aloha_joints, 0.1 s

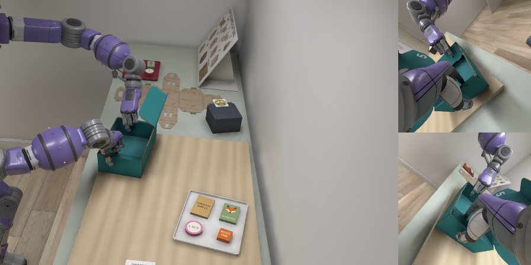R joints 80 37 -52 81 91 -67 -58, 571 -108 79, 17 9 -98, 10 99 11, 26, tips 15 19 124, 14 77 126, 6 44 74, -10 40 66. L joints 105 31 -92 63 118 -61 -79, 599 104 71, 17 1 -99, 12 99 3, 24, tips 15 -19 124, 16 -75 125, 6 -43 74, -10 -41 66. Torso joints 445. Base. Camera 794 -1258 1038, 4 81 -58, 99 3 10
[1.840, 0.549, -1.597, 1.102, 2.066, -1.059, -1.384, 0.25, 0.015, -0.019, 0.124, 0.016, -0.075, 0.125, 0.006, -0.043, 0.074, -0.010, -0.041, 0.066, 1.398, 0.649, -0.908, 1.419, 1.581, -1.164, -1.016, 0.27, 0.015, 0.019, 0.124, 0.014, 0.077, 0.126, 0.006, 0.044, 0.074, -0.010, 0.040, 0.066, 0.445, 0.000, 0.000, 0.000]

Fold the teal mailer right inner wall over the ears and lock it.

[1.827, 0.535, -1.604, 1.079, 2.064, -1.063, -1.394, 0.27, 0.015, -0.020, 0.124, 0.016, -0.074, 0.125, 0.006, -0.047, 0.083, -0.010, -0.041, 0.066, 1.455, 0.622, -1.001, 1.460, 1.402, -1.191, -0.870, 0.26, 0.015, 0.019, 0.124, 0.015, 0.074, 0.126, 0.006, 0.044, 0.074, -0.010, 0.040, 0.065, 0.444, 0.000, 0.000, 0.000]
